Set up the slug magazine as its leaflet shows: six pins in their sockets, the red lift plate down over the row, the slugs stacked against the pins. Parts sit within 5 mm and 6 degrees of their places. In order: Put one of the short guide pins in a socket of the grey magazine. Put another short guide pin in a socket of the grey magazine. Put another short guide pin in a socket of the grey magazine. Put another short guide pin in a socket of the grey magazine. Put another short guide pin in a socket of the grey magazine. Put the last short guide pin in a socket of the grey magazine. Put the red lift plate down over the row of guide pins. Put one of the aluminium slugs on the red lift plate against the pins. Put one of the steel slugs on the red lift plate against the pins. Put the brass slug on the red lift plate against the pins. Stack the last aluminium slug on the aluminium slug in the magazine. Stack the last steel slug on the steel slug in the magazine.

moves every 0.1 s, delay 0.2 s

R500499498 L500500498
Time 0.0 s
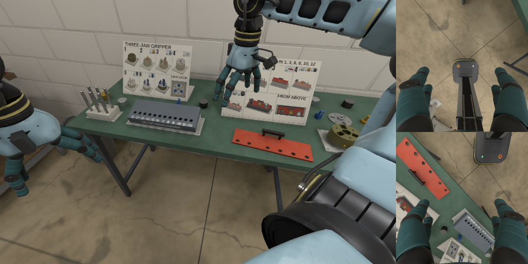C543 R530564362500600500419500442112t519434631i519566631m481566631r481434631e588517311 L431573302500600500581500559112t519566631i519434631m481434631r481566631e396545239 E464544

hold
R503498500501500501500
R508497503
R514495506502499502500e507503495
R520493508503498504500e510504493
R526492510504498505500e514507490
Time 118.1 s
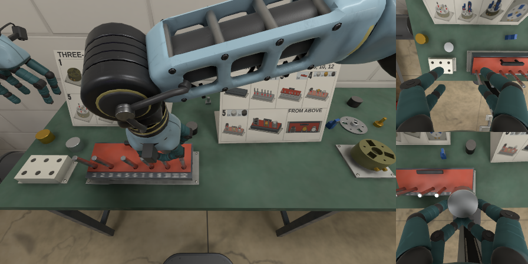C549 R484574303500596528600500500043t518472630i519531631m481505630r481497631e561510293 L400565337500600501600500500063t518540631i519460631m481460631r481540631e384539269 E500550

hold
hold
hold
hold
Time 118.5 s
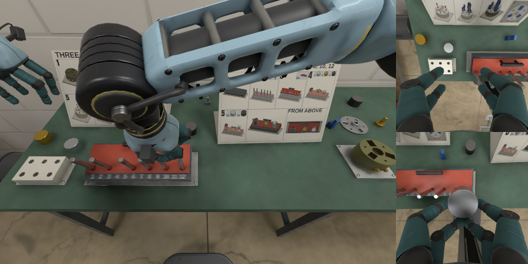C550 R483574302500596528600500500043t518472630i519531631m481505630r481497631e559510291 L399565337500600501600500500063t518540631i519460631m481460631r481540631e383539267 E500550

R502501501
R501511504
R499521508
R499528510500500500500
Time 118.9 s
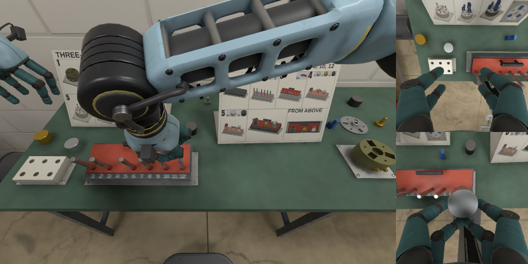C550 R484575303500596528600500500043t518472630i519531631m481505630r481497631e559510291 L399565337500600500600500500063t518540631i519460631m481460631r481540631e383539267 E500550

R500528509
R501521506
R502513503
hold
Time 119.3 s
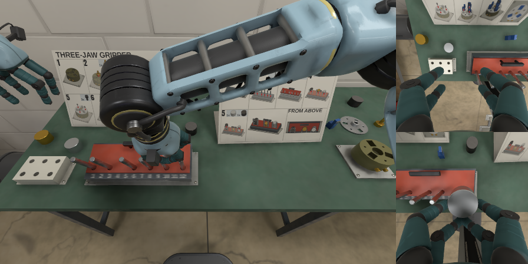C550 R483584306500596528600500500043t518472630i519531631m481505630r481497631e558514294 L399565337500600501600500500063t518540631i519460631m481460631r481540631e383539267 E500550

hold
hold
hold
R500509501
R500520504t500533487i499449469
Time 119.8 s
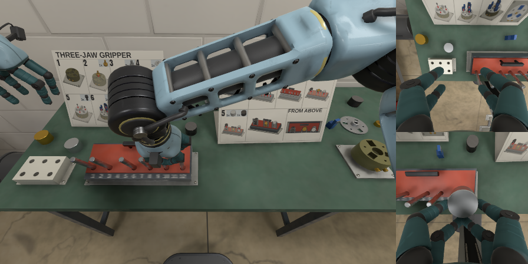C550 R483586307500596528600500500043t518472630i519531631m481505630r481497631e558515295 L399565337500600501600500500063t518540631i519460631m481460631r481540631e383539267 E500550

R500531506
R500537508
R501540509
R501540510
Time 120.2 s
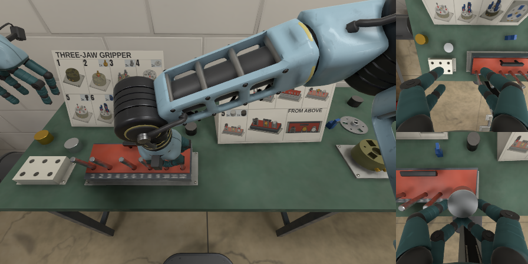C550 R483592308500596528600500500043t518472630i519531631m481505630r481497631e556518296 L399565337500600501600500500063t518540631i519460631m481460631r481540631e383539267 E500550

R502538509 L501499498
R501535507
R501527504
R501518502
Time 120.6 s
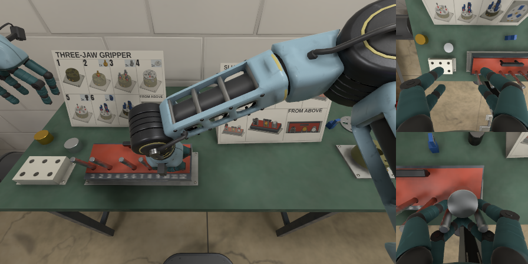C550 R483606312500596527600500500042t518472630i519531631m481505630r481497631e553524299 L399565337500600501600500500063t518540631i519460631m481460631r481540631e383539267 E500550

hold
R501503499
hold
hold
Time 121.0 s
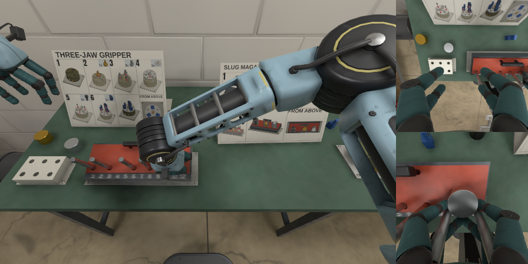C550 R483614314500596528600500500042t518472630i519531631m481505630r481497631e552528300 L399565336500600501600500500063t518540631i519460631m481460631r481540631e383539267 E500550

Rt500517495i499470489m500475484r500526483
Rt499500500i500500501m500501500r500501500
Rt500498500i500502500m500502500r500498500
Rt500496500i500504500m500504500r500496500
Rt500490501i500509500m500515500r500485500
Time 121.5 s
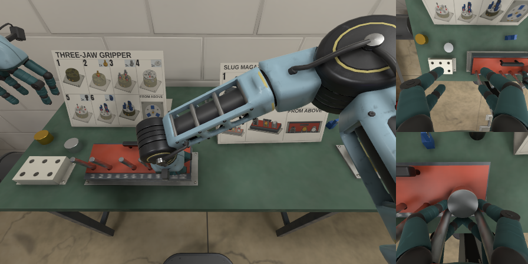C550 R483614314500596528600500500046t518471630i519532631m481508631r481495631e552528300 L399565336500600501600500500063t518540631i519460631m481460631r481540631e383539267 E500550

Rt501482501i500517500m500529501r500468500
Rt501489500i500518499m500527500
Rt500498500i500515499r500479499
Rt500506500i500505499
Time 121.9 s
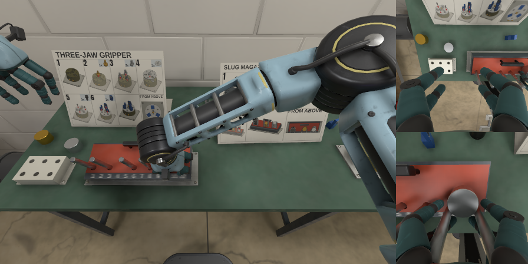C550 R483614314500596528600500500071t518457631i519544631m481526632r481476632e552528300 L399565337500600501600500500063t518540631i519460631m481460631r481540631e383539267 E500550

Ri500498500
Rt500503500i500495501
Rm500501500
R501492497
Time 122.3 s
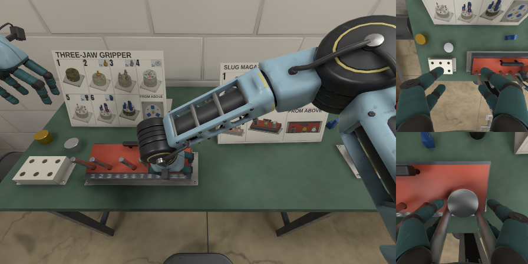C550 R483614314500596528600500500075t519461631i519551630m481538631r481461631e552528300 L399565337500600501600500500063t518540631i519460631m481460631r481540631e383539267 E500550

R501479494i500499500
R501464490e505481493
R501453487i500497500e507476490
R502446485i500494500
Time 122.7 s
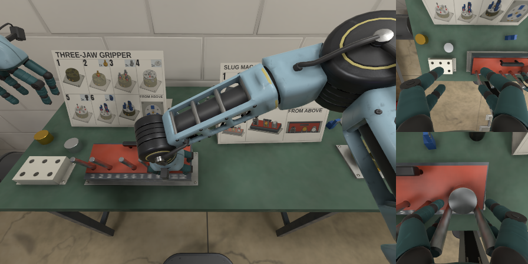C550 R483610312500596528600500500071t519461631i519548631m481539631r481461631e552527300 L399565336500600501600500500063t518540631i519460631m481460631r481540631e383539267 E500550

R504442485i500491500
R516449490499500500500
R535465500497500499500
R552481509496500499500
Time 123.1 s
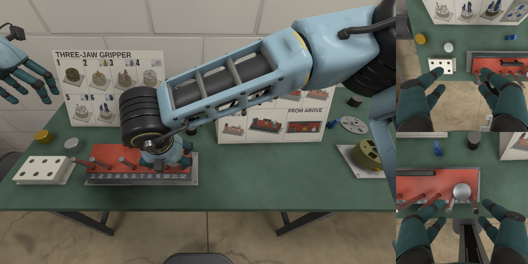C550 R483592308499596528600501500065t518461631i519542631m481539631r481461631e556518296 L399565337500600501600500500063t518540631i519460631m481460631r481540631e383539267 E500550

R563492515496500499500
R567496518496500500500
R567498518496500500500e562510485
R566499517496500499500
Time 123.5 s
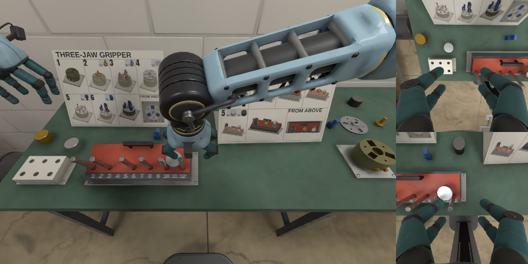C550 R500585311499597525600501500062t518461631i519539631m481539631r481461631e573516294 L399565337500600501600500500063t518540631i519460631m481460631r481540631e383539267 E500550

R566500517496500499500
R566500518496500499500
R567500518496501499500
R567499518496501499500
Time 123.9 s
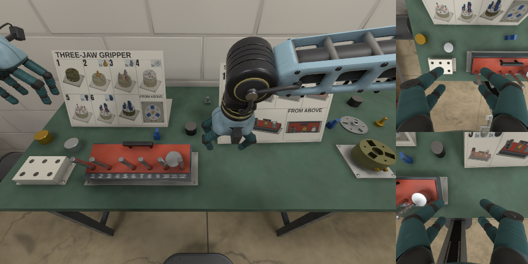C550 R522585318499598521600501501062t518461631i519539631m481539631r481461631e594520288 L399565337500600501600500500063t518540631i519460631m481460631r481540631e383539267 E500550

R568499518496500499500e537517470
R567499518496500499500
R567500518496500499500
R567500518496500499500
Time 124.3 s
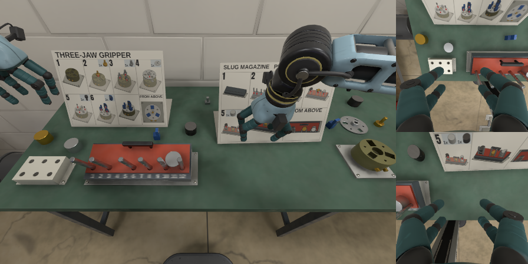C550 R544584324499599516600501500062t518461631i519539631m481539631r481461631e610527278 L399565337500600501600500500063t518540631i519460631m481460631r481540631e383539267 E500550

R567500518496500499500
R567499518496500499500
R567499518
R567500518497500499500e507506489
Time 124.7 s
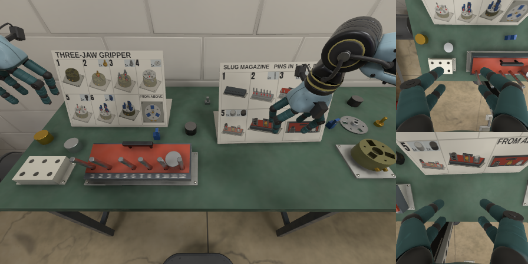C550 R567584331499599511600501501062t518461631i519539631m481539631r481461631e619533269 L399565337500600501600500500063t518540631i519460631m481460631r481540631e383539267 E500550

R567500519497500499500
R567499518496500499500
R567499518496500498500
R567499518497501498500
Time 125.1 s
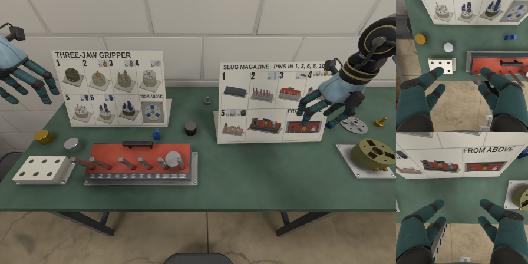C550 R589584337498600507600502501062t518461631i519539631m481539631r481461631e622536264 L399565337500600501600500500063t518540631i519460631m481460631r481540631e383539267 E500550

R566500518497500498500
R561499517497500499500
R553500514
R540499510498500499500
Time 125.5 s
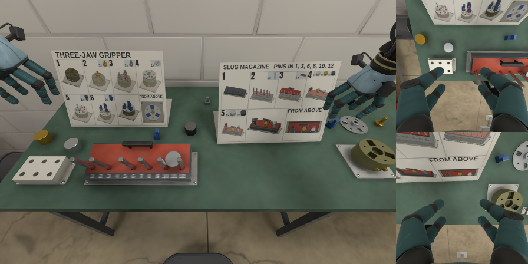C550 R614584344499600502600501501062t518461631i519539631m481539631r481461631e621537267 L399565337500600501600500500063t518540631i519460631m481460631r481540631e383539267 E500550

R526500506499500498500
R514500502
hold
hold
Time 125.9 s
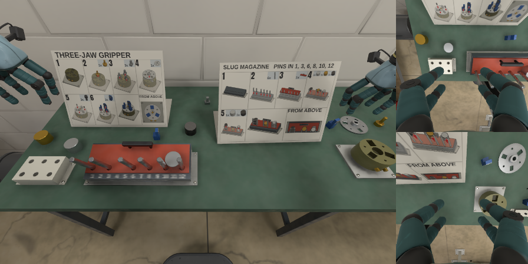C550 R624584347499600499600501501062t518461631i519539631m481539631r481461631e618537271 L399565336500600501600500500063t518540631i519460631m481460631r481540631e382539267 E500550

hold
R500499499
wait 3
R499499499
R498499499
hold
hold
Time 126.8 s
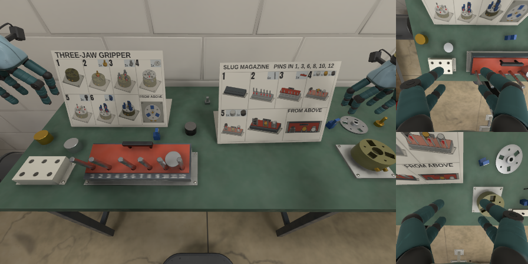C550 R625584348500600500600500501062t518461631i519539631m481539631r481461631e618537272 L399565336500600501600500500063t518540631i519460631m481460631r481540631e383539267 E500550

hold
hold
B504496500
B510489500
B517481500
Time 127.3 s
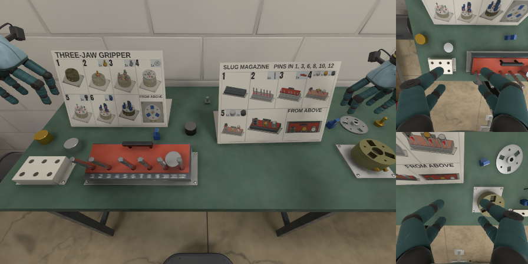C550 R625584348500600500600500501062t518461631i519539631m481539631r481461631e618537272 L399565336500600501600500500063t518540631i519460631m481460631r481540631e383539267 E500550

B523474500
B529467500
B535461500
B539456500
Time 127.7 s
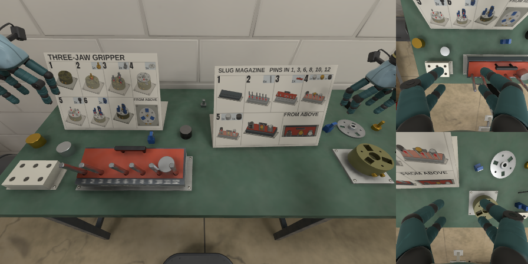C549 R625583348500600500600500501062t518461631i519539631m481539631r481461631e619537273 L399565337500600501600500500063t518540631i519460631m481460631r481540631e384539268 E500550

B542453500
B544450500
B545449499
B545449499
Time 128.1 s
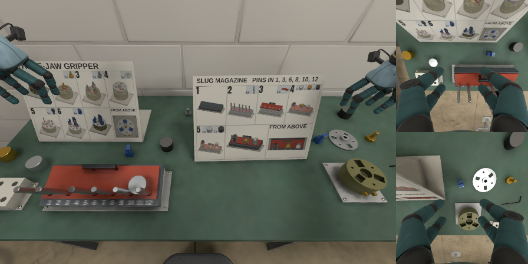C550 R625583348500600500600500501062t518461631i519539631m481539631r481461631e618537272 L399565337500600501600500500063t518540631i519460631m481460631r481540631e383539267 E500550

B544451500
B542453500
B538457500
B534462500
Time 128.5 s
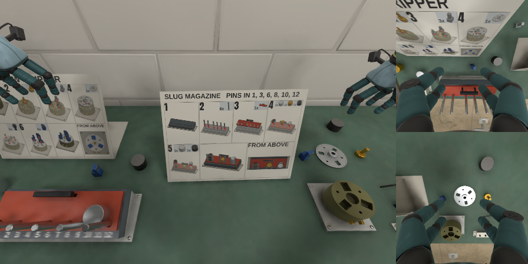C550 R625584348500600500600500501062t518461631i519539631m481539631r481461631e618537271 L398565336500600500600500500063t518540631i519460631m481460631r481540631e382539267 E500550

B528468500
R497498497 B522475500
B516483500
B509490500
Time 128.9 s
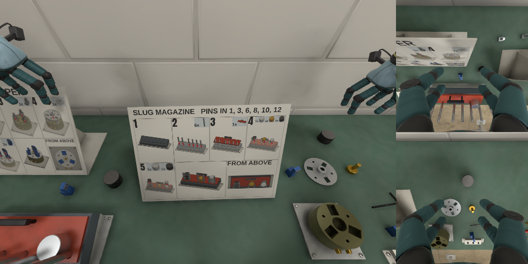C550 R624584347500600500600500501062t518461631i519539631m481539631r481461631e617537270 L398565336500600500600500500063t518540631i519460631m481460631r481540631e382539266 E500550

hold
hold
hold
hold
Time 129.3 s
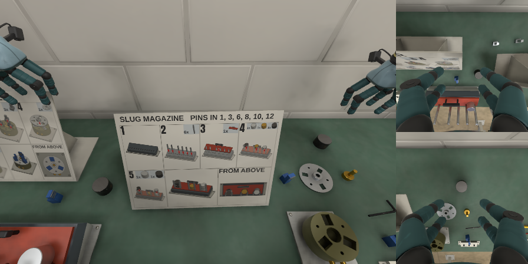C550 R624584347500600500600500501062t518461631i519539631m481539631r481461631e618537270 L398565336500600500600500500063t518540631i519460631m481460631r481540631e382539266 E500550

hold
hold
hold
hold
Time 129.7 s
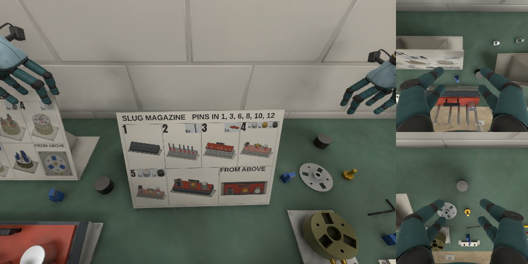C550 R625584348500600500600500501062t518461631i519539631m481539631r481461631e618537272 L399565337500600501600500500063t518540631i519460631m481460631r481540631e383539267 E500550

hold
hold
hold
R500510498
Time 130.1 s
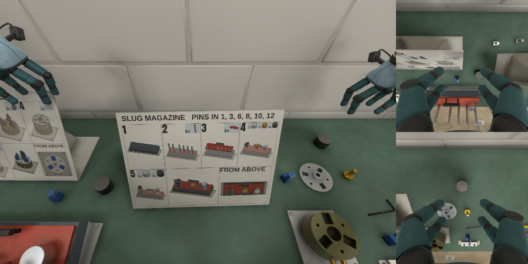C550 R625584348500600500600500501062t518461631i519539631m481539631r481461631e618537272 L399565336500600501600500500063t518540631i519460631m481460631r481540631e383539267 E500550

R500522497
R500538495
R500548495
R500554495
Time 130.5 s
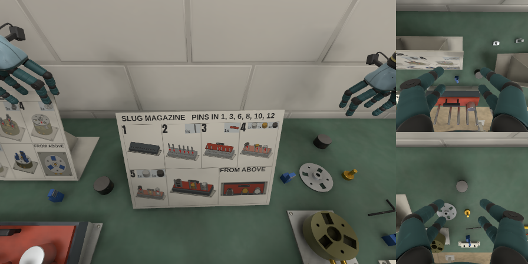C550 R625587347500600500600500501062t518461631i519539631m481539631r481461631e619538271 L399565336500600501600500500063t518540631i519460631m481460631r481540631e383539267 E500550

R499554495
R499544496
R500532497
R500519498
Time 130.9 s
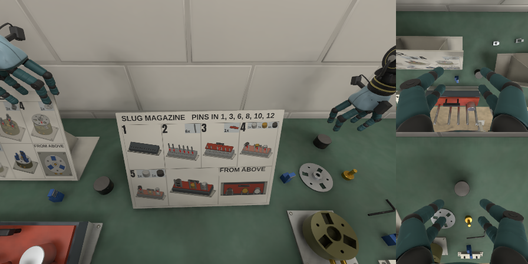C550 R625604346500600499600500501062t518461631i519539631m481539631r481461631e620543270 L399565337500600501600500500063t518540631i519460631m481460631r481540631e383539267 E500550

R500510498
R499504499
hold
hold
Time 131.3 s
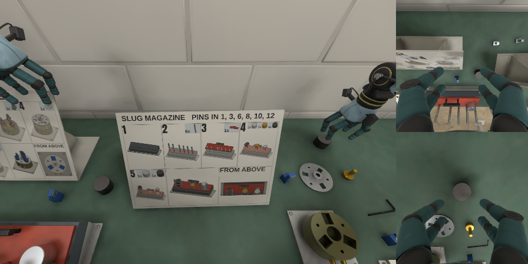C550 R625613346500600499600500501062t518461631i519539631m481539631r481461631e621546270 L399565336500600501600500500063t518540631i519460631m481460631r481540631e383539267 E500550

hold
R500510499
R500521499501501500500
R500530499
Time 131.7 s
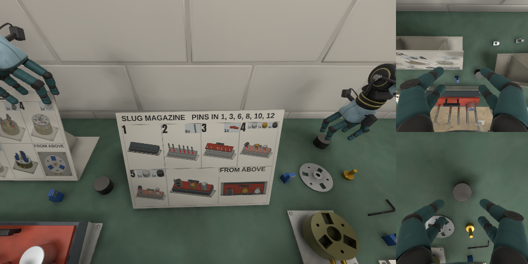C550 R624614346500600500600500501062t518461631i519539631m481539631r481461631e621546270 L399565336500600501600500500063t518540631i519460631m481460631r481540631e383539267 E500550

R500532499
R500529499e495506509
R500524499
R499516499
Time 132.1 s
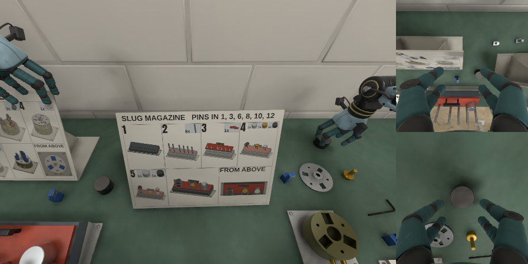C550 R625624346500600500600500500062t518461631i519539631m481539631r481461631e620549271 L399565337500600501600500500063t518540631i519460631m481460631r481540631e383539267 E500550

R500510498
hold
hold
R500500499
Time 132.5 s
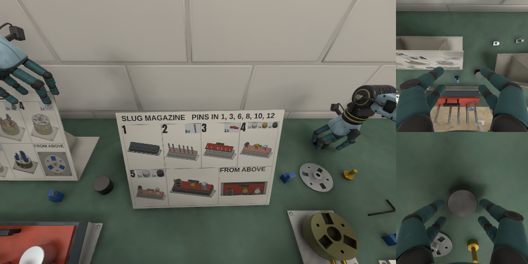C550 R624629346500600500600500500062t518461631i519539631m481539631r481461631e619550273 L399565336500600501600500500063t518540631i519460631m481460631r481540631e383539267 E500550

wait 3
Rt500505500i500495500m500495500r500505500
hold
Rt500505500i500495500m500495500r500505500
Rt500505500i500495500m500495500r500505500
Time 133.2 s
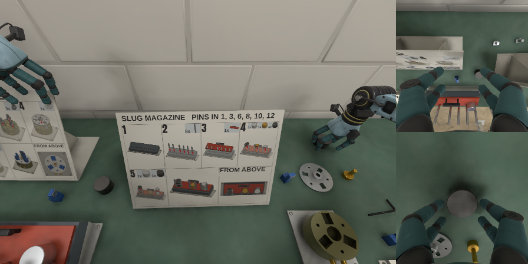C550 R625630346500600500600500500060t518462631i519538631m481538631r481462631e619550273 L399565336500600501600500500063t518540631i519460631m481460631r481540631e383539267 E500550

Rt500505500i500495500m500495500r500505500
Rt500505500i500495500m500495500r500505500
Rt501500500i500499500m500495500r500505500
Rt500499500m500495500r500505500
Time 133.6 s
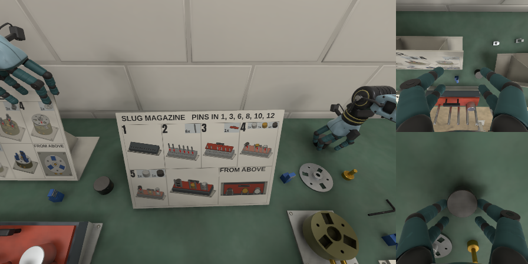C550 R625630346500600500600500500048t518468631i519533631m481532631r481468631e619550273 L399565336500600501600500500063t518540631i519460631m481460631r481540631e383539267 E500550

Rm500495500r500505500
Rm500495500r500505500
Rm500495500r500505500
Rm500495500r500505500
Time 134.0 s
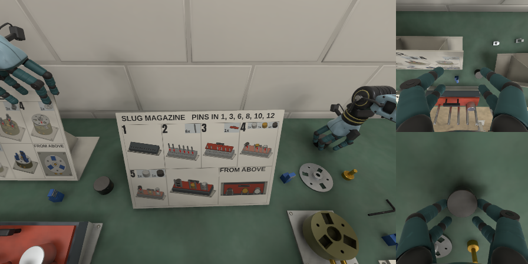C550 R625630346500600500600500500049t519468631i519533631m481527631r481473631e619550273 L399565336500600501600500500063t518540631i519460631m481460631r481540631e383539267 E500550

Rm500495500r500505500
Rm500495500r500505500
Rm500495500r500505500
Rm500495500r500505500
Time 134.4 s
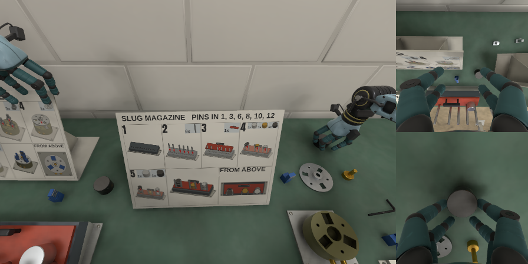C550 R625630346500600500600500500049t519468631i519533631m481521631r481479631e619550273 L399565336500600501600500500063t518540631i519460631m481460631r481540631e383539267 E500550

Rm500495500r500505500
Rm500495500r500505500
Rm500495500r500505500
Rm500495500r500505500
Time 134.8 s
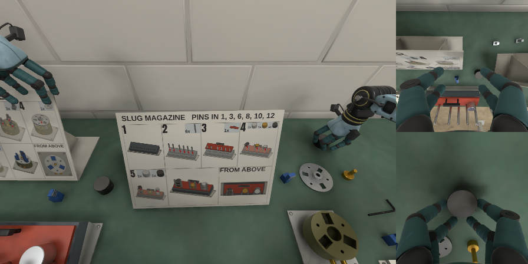C550 R625630346500600500600500500049t519468631i519533631m481515631r481484631e619550273 L399565336500600501600500500063t518540631i519460631m481460631r481540631e383539267 E500550

Rm500495500r500505500
Rm500495500r500505500
Rm500495500r500505500
Rt500501500i500498500m500499500r500501500
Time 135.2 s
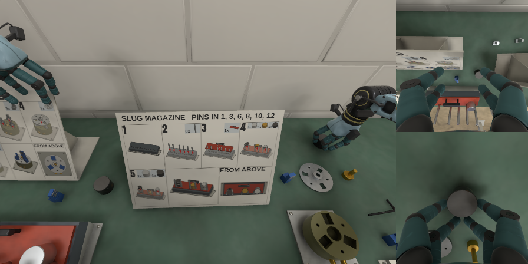C550 R625630346500600500600500500049t519468631i519533631m481510631r481490631e619550273 L399565336500600501600500500063t518540631i519460631m481460631r481540631e383539267 E500550

Rt500515496i500478494m500482489r500519489
Rt500528491i500459483m500466475r500534474
Rt500535484i500449470m500459461r500541461
Rt500534485i500450471m500460463r500540462
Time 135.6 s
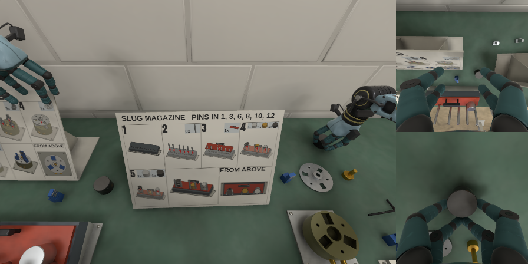C550 R625630346500600500600500500044t519470631i519531631m481505630r481495630e619550273 L399565336500600501600500500063t518540631i519460631m481460631r481540631e383539267 E500550

R500492499t500535485i500449470m500460462r500541462
R500479499t500534485m500460463
R500464499
R499452498
R498442496502500500500
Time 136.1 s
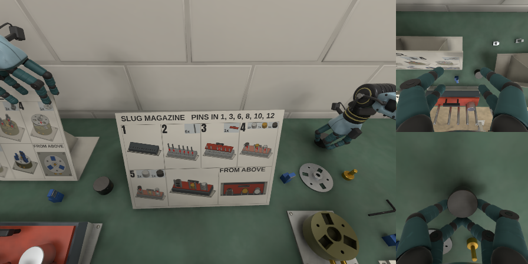C550 R624627346500600500600500500043t519472630i519530631m481505630r481496630e619550272 L399565336500600500600500500063t518540631i519460631m481460631r481540631e382539266 E500550

R497437494503500500500
R497434492505500500500
R496433490507500500500
R496432488508500500500
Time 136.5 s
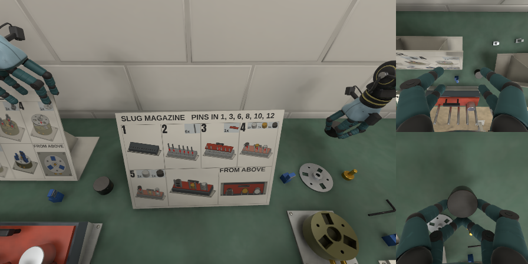C550 R624608345500600503600500500043t519472630i519530631m481505630r481496630e622545268 L399565336500600500600500500063t518540631i519460631m481460631r481540631e382539267 E500550

R495431487509500500500
R495431487509500500500
R494431487508500500500e502488487
R495432488508500500500
